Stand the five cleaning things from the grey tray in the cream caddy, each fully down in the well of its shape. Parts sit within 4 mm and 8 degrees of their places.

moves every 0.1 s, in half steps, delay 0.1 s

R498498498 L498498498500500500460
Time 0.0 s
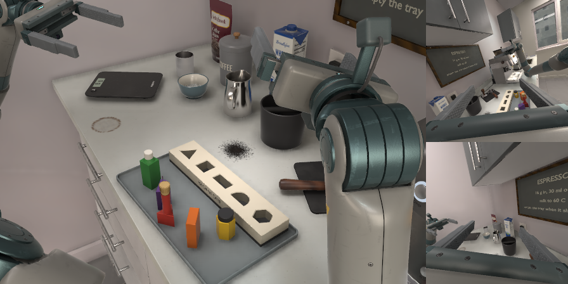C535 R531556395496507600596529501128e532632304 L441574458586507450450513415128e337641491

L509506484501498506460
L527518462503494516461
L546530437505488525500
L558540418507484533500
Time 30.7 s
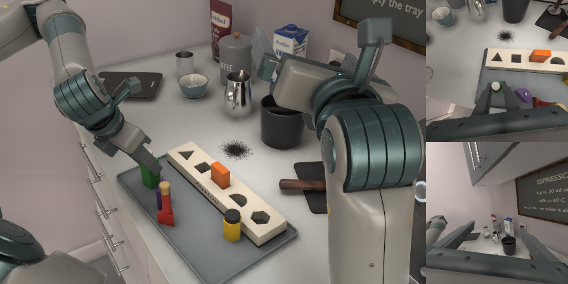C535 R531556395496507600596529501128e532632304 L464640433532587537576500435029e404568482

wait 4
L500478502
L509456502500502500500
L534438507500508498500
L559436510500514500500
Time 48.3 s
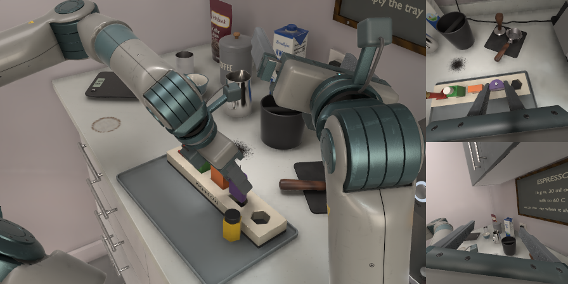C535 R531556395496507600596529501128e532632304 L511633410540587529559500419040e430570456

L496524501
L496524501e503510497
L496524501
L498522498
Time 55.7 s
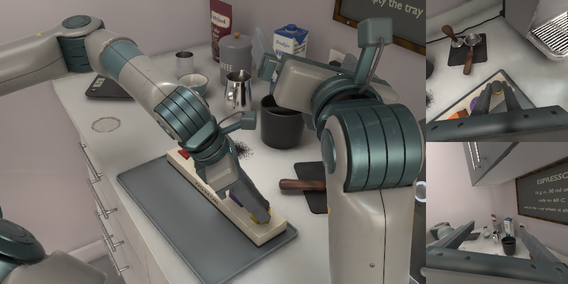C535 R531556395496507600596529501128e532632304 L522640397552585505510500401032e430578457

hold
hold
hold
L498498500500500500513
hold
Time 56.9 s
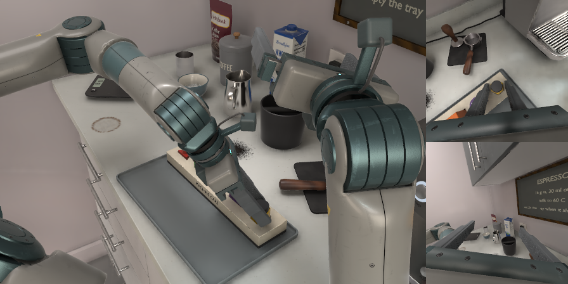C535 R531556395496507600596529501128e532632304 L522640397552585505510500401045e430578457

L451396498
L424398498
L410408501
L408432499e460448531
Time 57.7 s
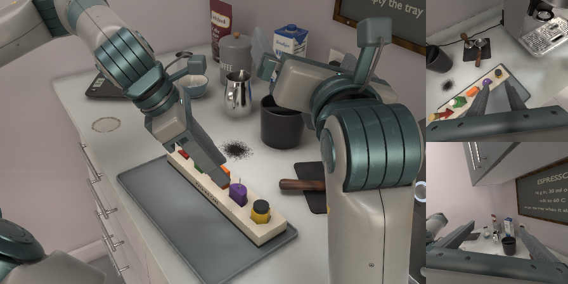C535 R531556395496507600596529501128e532632304 L502615397553585505510500401045e420560465

hold
hold
hold
hold
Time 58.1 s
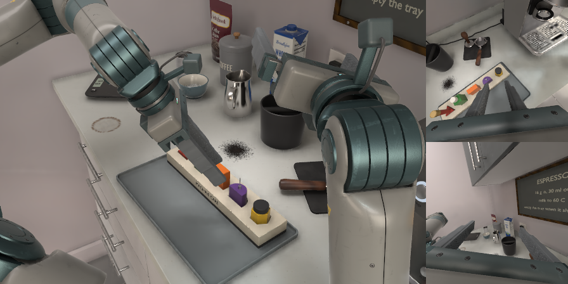C535 R532556395496507600596529501128e532632304 L501615398552585505510500401045e420560465

hold
hold
hold
hold
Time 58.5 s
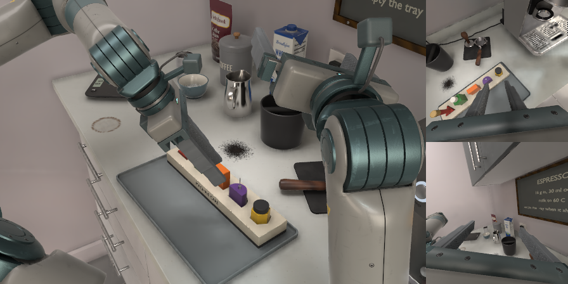C535 R531556395496507600596529501128e532632304 L501615398552585505510500401045e420560465

hold
hold
hold
hold
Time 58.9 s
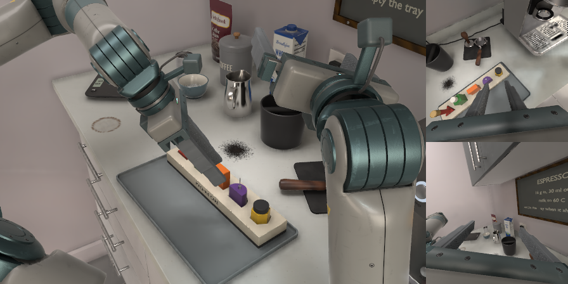C535 R531556395496507600596529501128e532632304 L501615398552585505510500401045e420560465

done
